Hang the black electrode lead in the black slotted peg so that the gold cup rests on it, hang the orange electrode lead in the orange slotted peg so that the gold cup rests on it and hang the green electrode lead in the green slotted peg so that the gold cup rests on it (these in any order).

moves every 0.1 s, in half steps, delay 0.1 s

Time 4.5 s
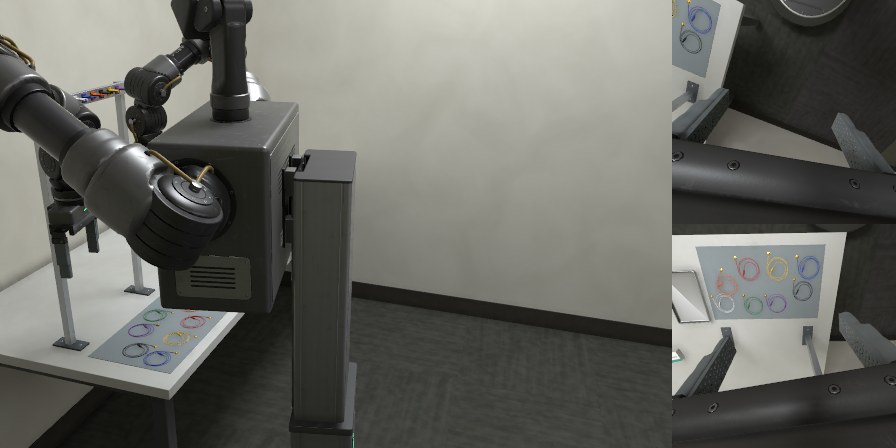C522 R391639619500600500495500400110e431535651 L379639531500600500494500400110e375536477

hold
E509499
E532497
E565493
E599490
E627487
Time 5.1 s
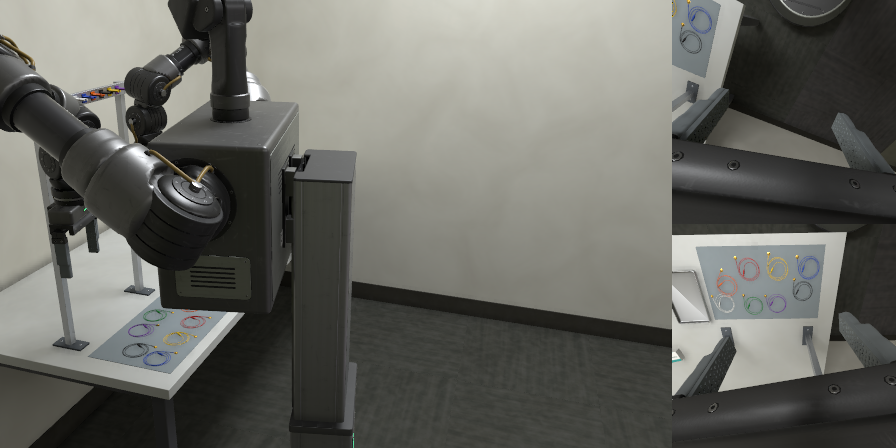C522 R391639619500600500495500400110e431535651 L380639531500600500494500400110e375536477

E641486
E641486
E625487
E597490
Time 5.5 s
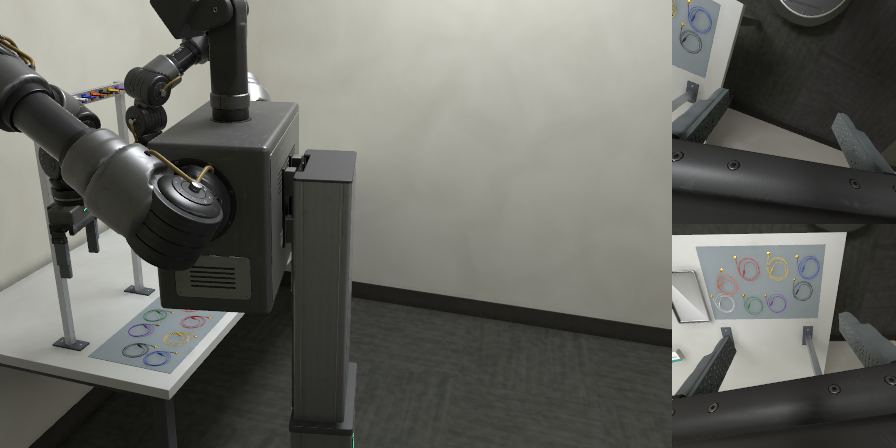C522 R391639619500600500495500400110e431535651 L379639531500600500494500400110e375536477

E560494
hold
hold
hold
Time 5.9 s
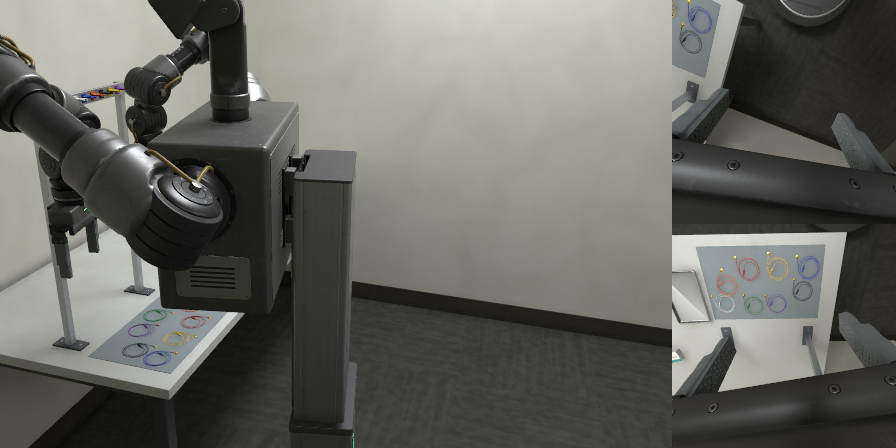C522 R391639619500600500495500400110e431535651 L380639531500600500494500400110e375536477

hold
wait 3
B500500497
B500500491
B500500484
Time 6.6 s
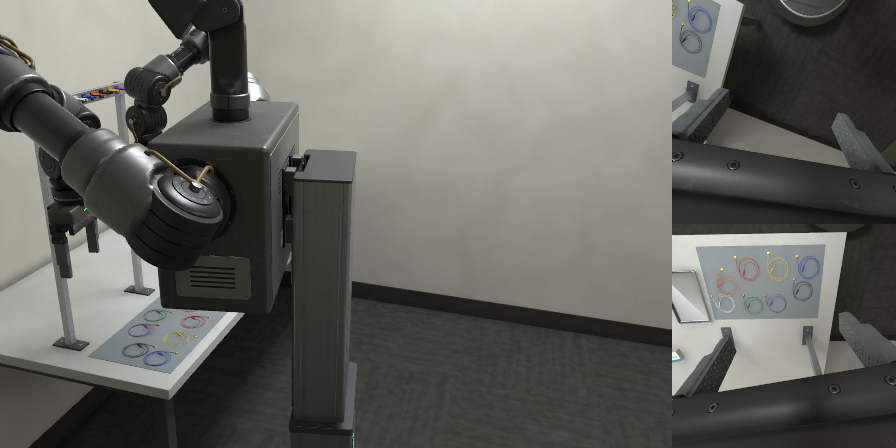C522 R392639619500600500494500400110e432535652 L380639531500600500493500400110e375536478

B500500477
R502500502 B500500471
B500500464
B500500458
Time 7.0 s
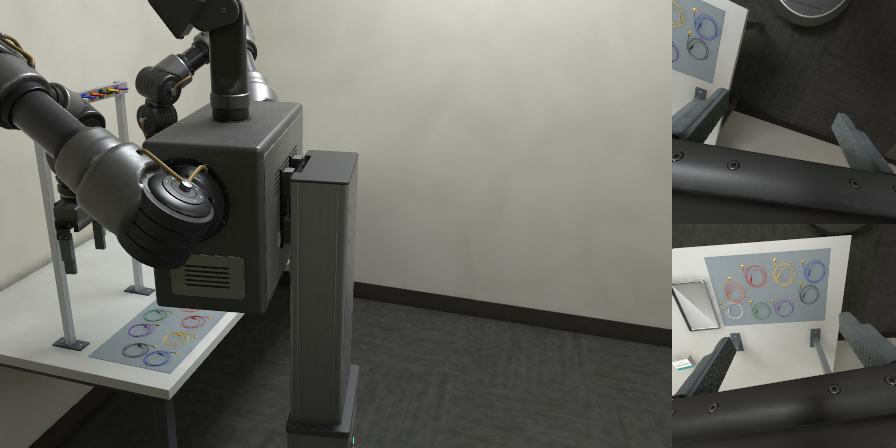C522 R398639623500600500489500401110e440535653 L381639536500600500488500401110e374536483

R502500500 B500500452
B500500447
L502500502 B500500441
B500500436
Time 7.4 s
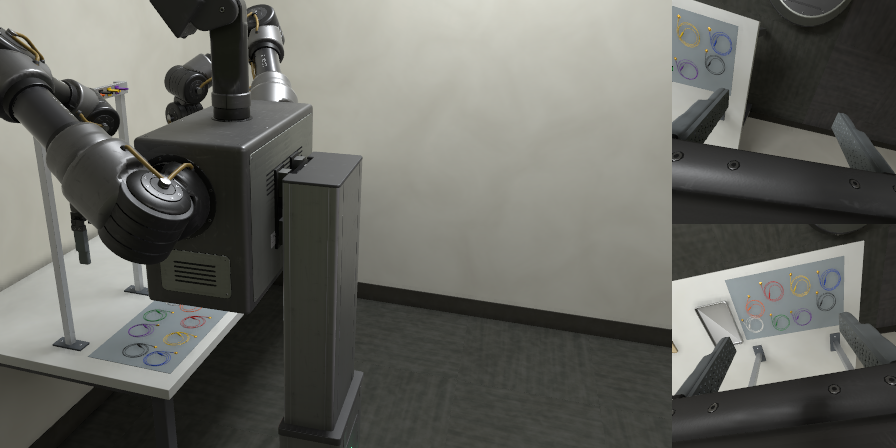C522 R417639634500600500474500404110e466536657 L386639550500600500473500404110e371536501

R502500500 B500500431
B500500429
R502498500 B500500424
R502498499 B500500420
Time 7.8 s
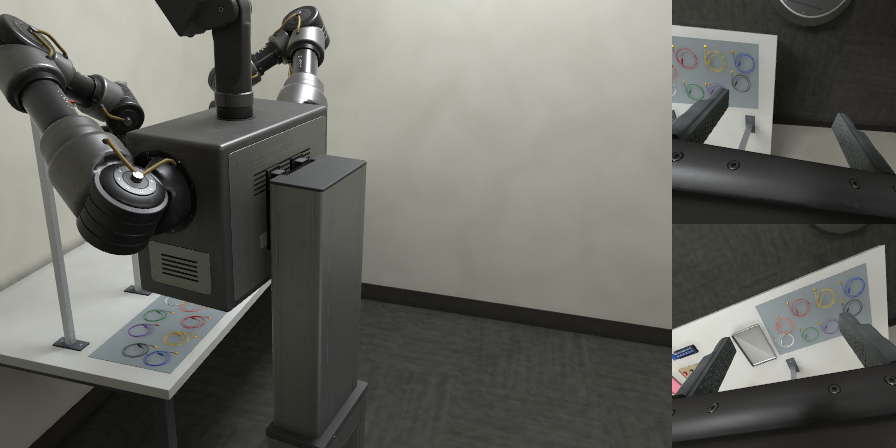C522 R439640641500600500458500409110e488536657 L395639564500600500457500410110e371536516

B500500417
L502498499 B500500414
B500500412
B500500410
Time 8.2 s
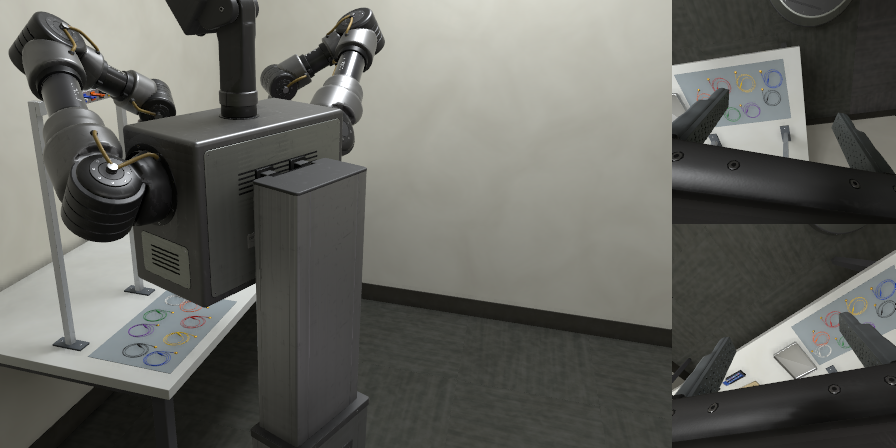C522 R476639646500600500435500424110e532536646 L413639583500600500435500424110e379536546

B500500411
B500500409
B500500408
B500500410
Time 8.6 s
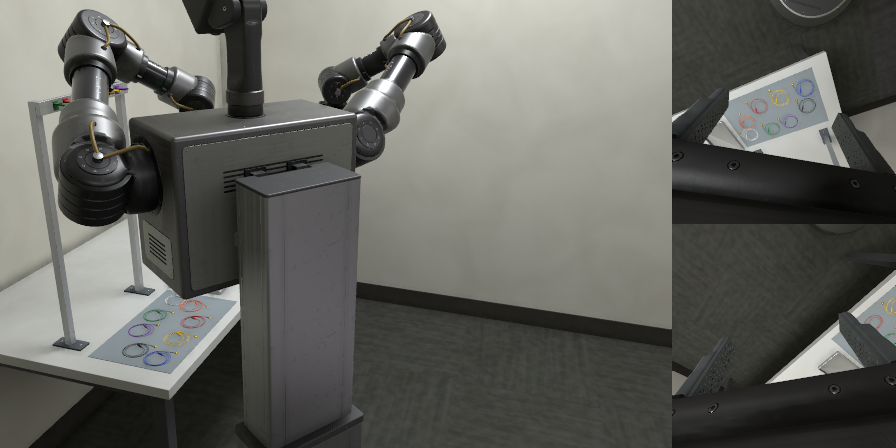C522 R507639642500600500420500440110e557536632 L432639595500600500420500441110e388536563

B500500411
B500500411
B500500414
B500500415
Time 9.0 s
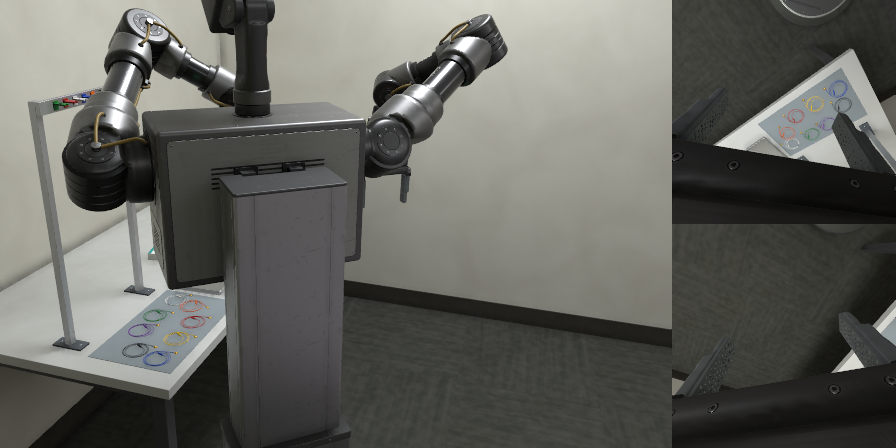C522 R540639629500600500407500462110e586536607 L455639602500600500407500463110e405536583

B500500419
B500500422
B500500426
L498500499 B500500430
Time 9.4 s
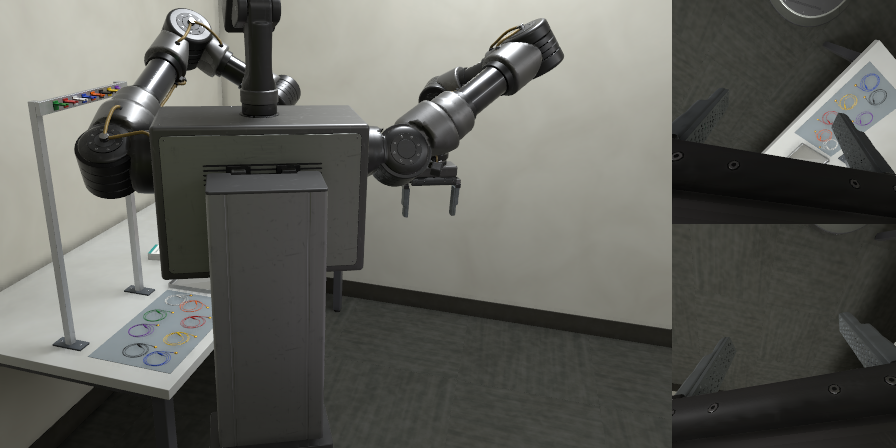C522 R569639608500600500401500487110e609536571 L480639604500600500401500488110e429536599

B500500434
B500500440
B500500445
B500500451
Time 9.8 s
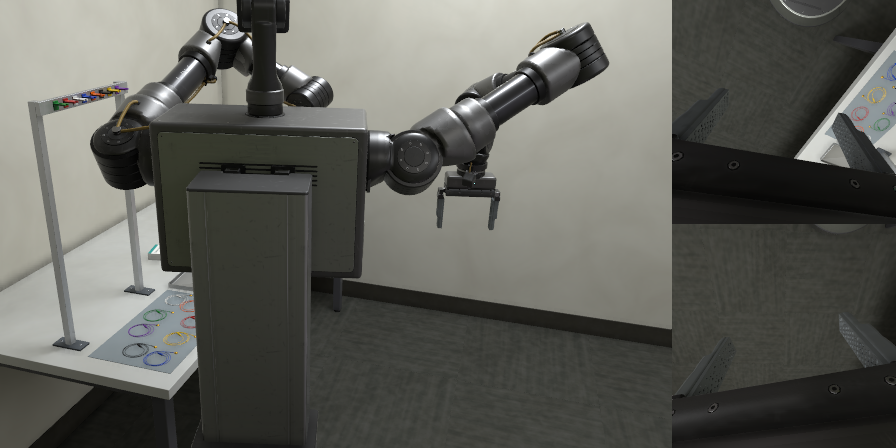C522 R584639591500600500400500504110e617536551 L496639601500600500400500504110e442536605

B500500457
R496500502 B500500463
B500500469
L496500500 B500500476
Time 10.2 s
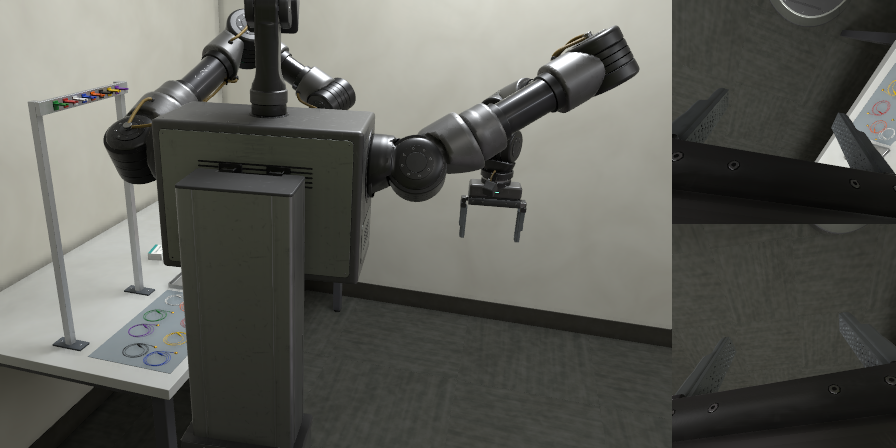C522 R594639576500600500401500517110e621536533 L508639598500600500401500517110e455536608

B500500482
R498498502 L496500502 B500500488
hold
B505500499
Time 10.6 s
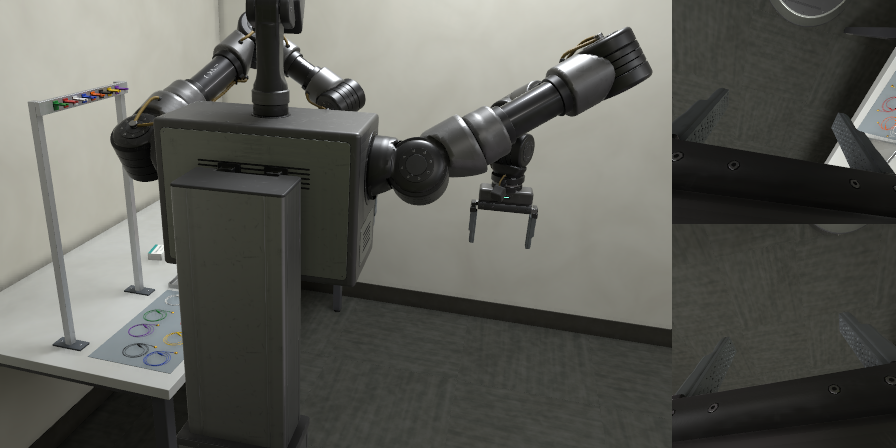C522 R597639569500600500402500522110e622536525 L512639596500600500403500523110e460536609

B513500501
B524500501
B533500501
B542500501
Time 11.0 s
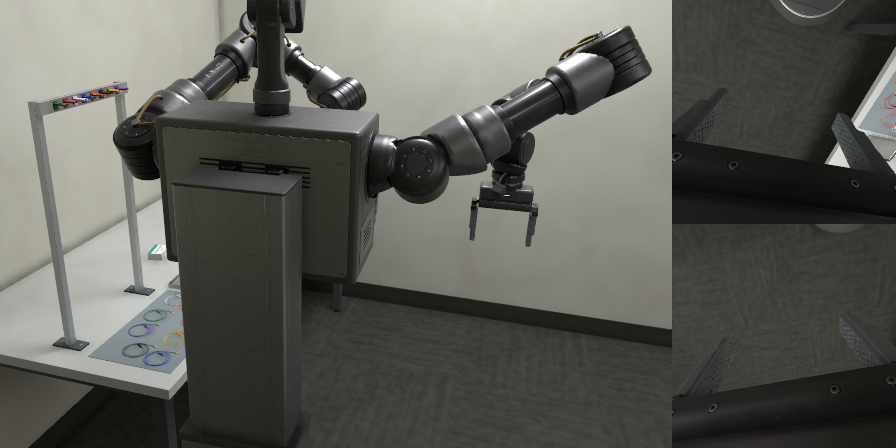C522 R598639573500600501403500522110e624535529 L513639599500600501403500523110e462536614

B551500500
B558500500
B564500500
B568500501
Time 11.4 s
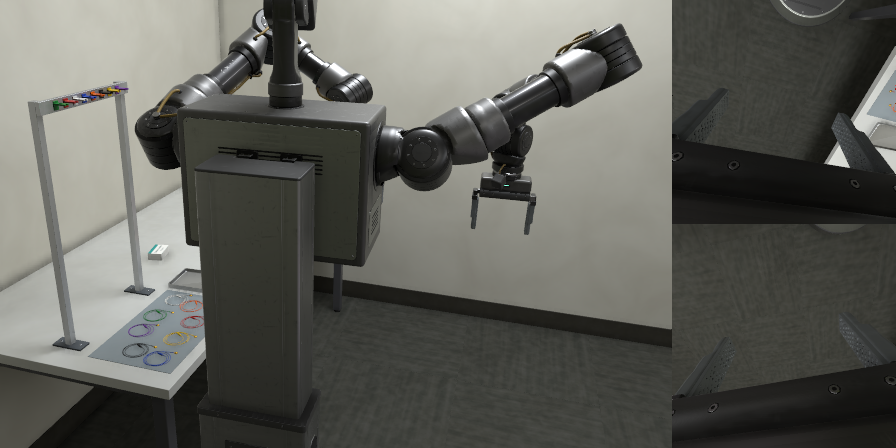C522 R603639593500600500403500522110e628535548 L518639619500600500403500523110e466536633

B570500500
B573500501
B574500500
B572500500
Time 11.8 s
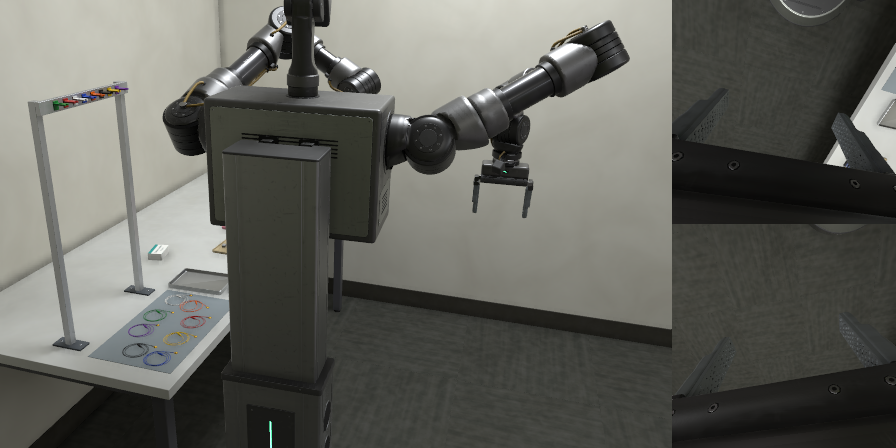C522 R609639621500600500402500522110e635535577 L524639648500600500403500523110e472536661

B570500500
B566500501
B560500501
B554500500
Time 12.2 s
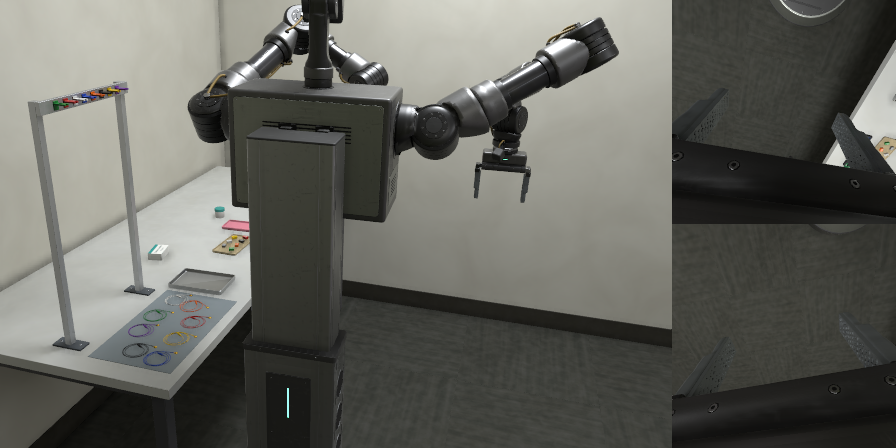C522 R616639650500600500402500522110e641535605 L531640676500600500403500523110e479536689

B547500500
B539500500
B529500500
B519500500
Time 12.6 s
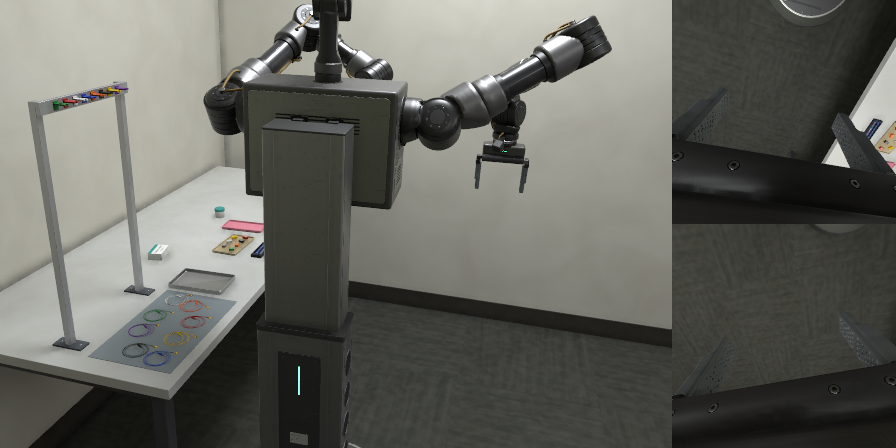C522 R620639669500600500402500522110e646535624 L535640696500600500403500523110e483536708

B509500500
B503500503
B500500509
B500500518
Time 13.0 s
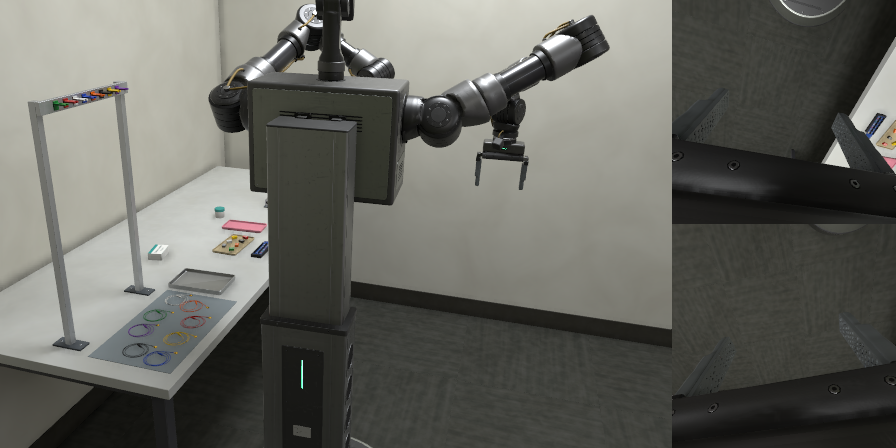C522 R621639674500600500402500522110e647535631 L536639700500600500402500522110e483536713

B499500527
B500500535
R498500504 B500500543
R496500502 B500500551
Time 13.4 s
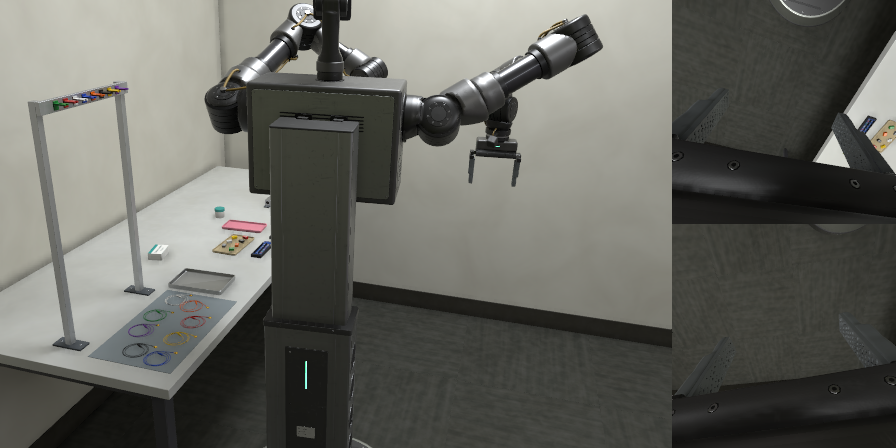C522 R617639682500600500401500515110e645535639 L530639702500600500401500516110e477536712

B499500558
R498498500 L496498498 B500500564
R498498502 B500500568
L498500502 B500500574
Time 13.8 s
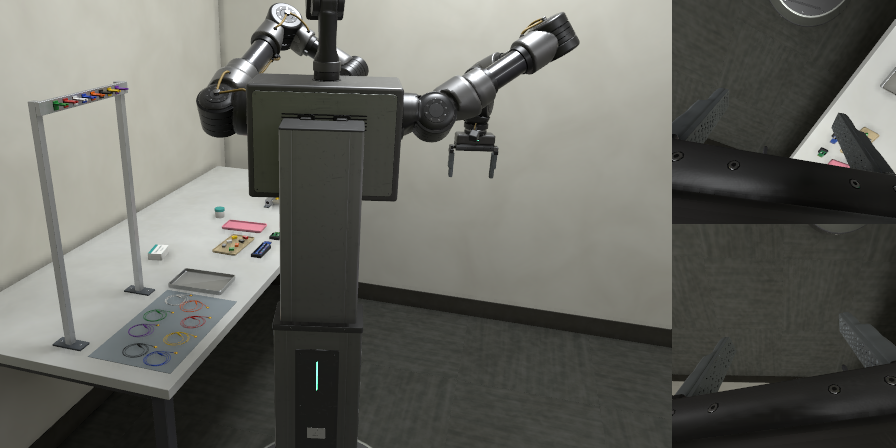C522 R604639700500600500400500499110e639535663 L515639706500600500400500500110e462536707

B500500579
L498500499 B500500582
B500500585
B500500587
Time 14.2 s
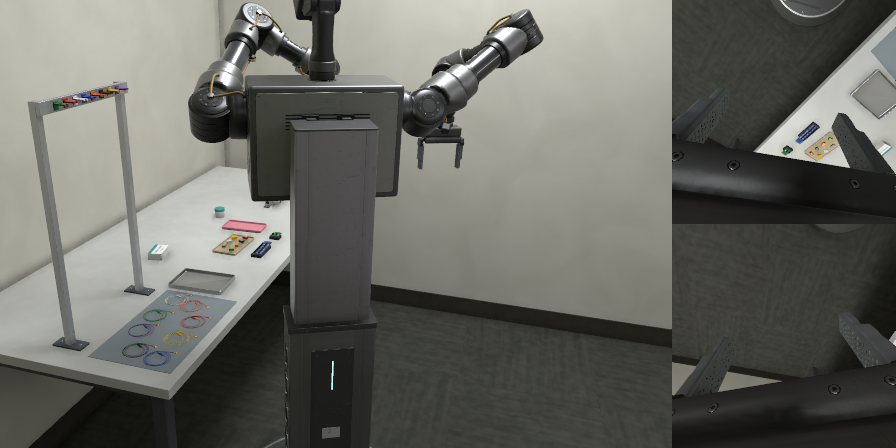C522 R582640722500600500403500477110e624535692 L494639708500600500402500478110e441536697

B500500588
B500500590
L498500499 B500500587
B500500587
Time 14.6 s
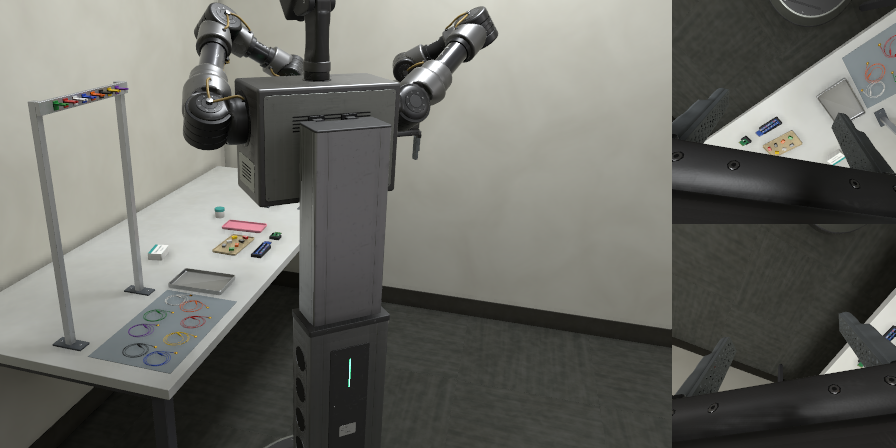C522 R552639739500600500411500454110e600535721 L470639704500600500411500455110e422536680

B500500586
B500500584
B500500580
B500500575
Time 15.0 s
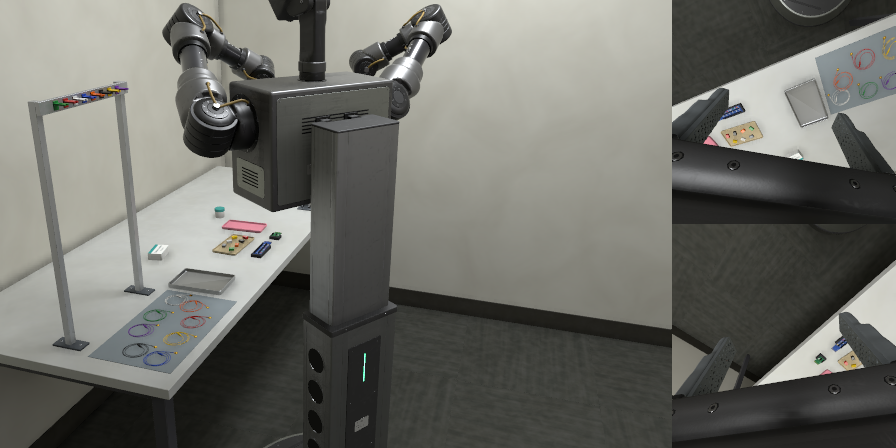C522 R519639748500600500425500434110e570535742 L448639694500600500424500435110e407536660

B500500569
B500500563
B500500557
B500500550
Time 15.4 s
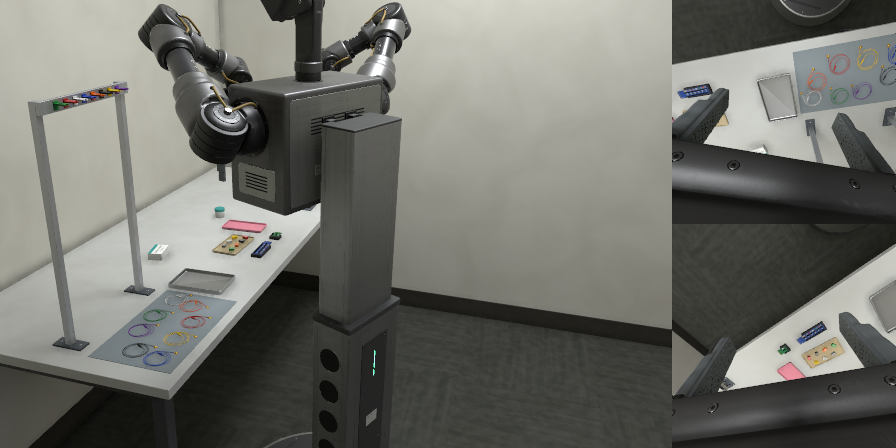C522 R491639750500600500440500420110e542535754 L432639683500600500439500421110e399536641

B500500543
R502500499 L503500501 B500500536
B500500527
R504500500 B500500519
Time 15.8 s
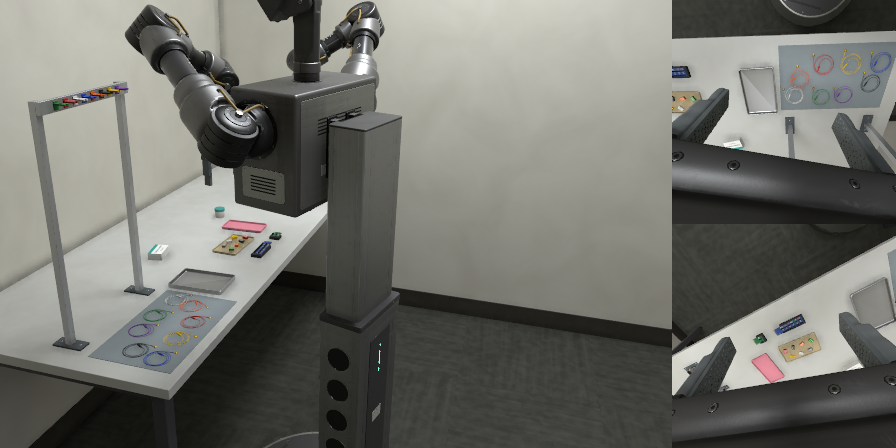C522 R472639747500600500451500413110e521535759 L423639673500600500451500413110e396536626

B500500510
L503498501
hold
hold
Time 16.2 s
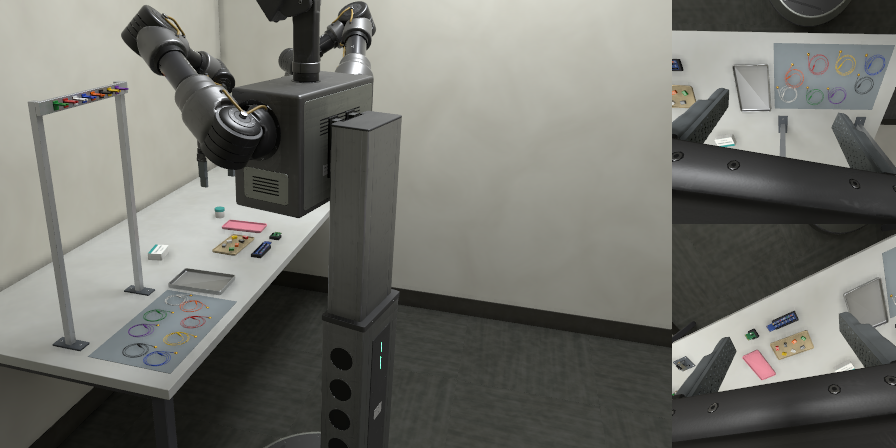C522 R469639747500600500454500411110e519535760 L422639671500600500453500412110e396536625

hold
hold
hold
R500506500e500506500 L500506500e500506500
R500518500e500518500 L500518500e500518500
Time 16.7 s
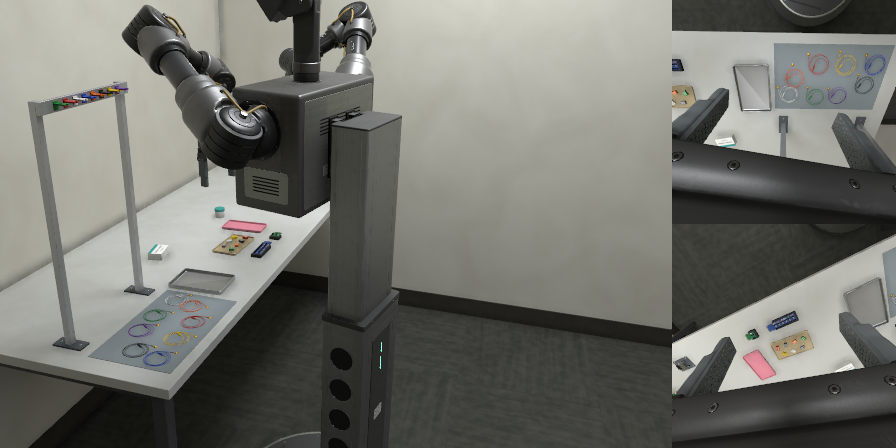C522 R469639747500600500453500412110e519535760 L422639672500600500453500412110e396536625

R500532500e500532500 L500532500e500534500
R500544500e500544500 L500544500e500544500
R500554500e497552503 L500554500e499552503
R500554500e497552503 L499556498e499552503
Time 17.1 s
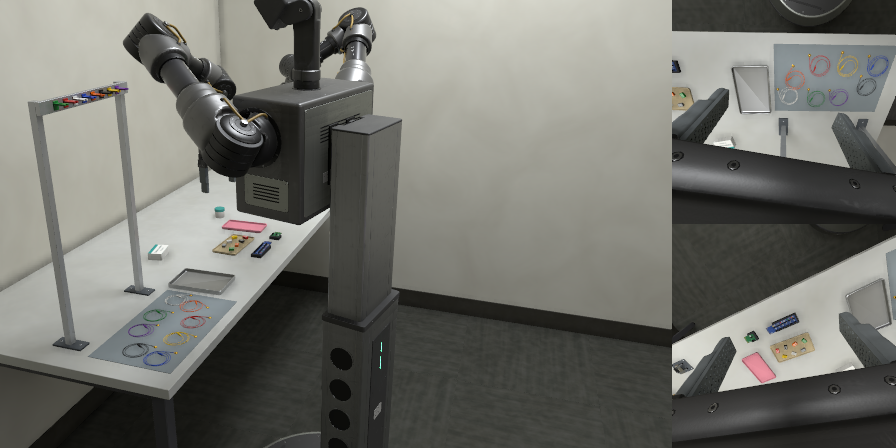C522 R470645747500600500453500412110e519541760 L422645672500600500453500412110e396542625

R500552500e496550501 L500554500e499550503
R499548498e498546501 L500548500e500548500
R501548497e498546501 L502546499e500548500
R499542498e502544499 L502540499e499544498
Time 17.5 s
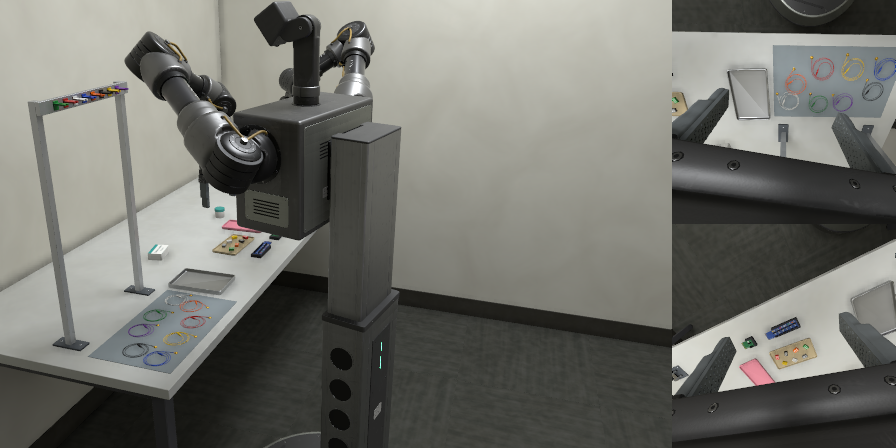C522 R470656747500600500453500412110e518551760 L422656672500600500453500412110e396552626

R500546500e500546500 L499546498e500546500
R500546500e500546500 L500546500e500546500
R500544500e500544500 L500546500e500544500
R500542500e502544499 L500542500e500544500
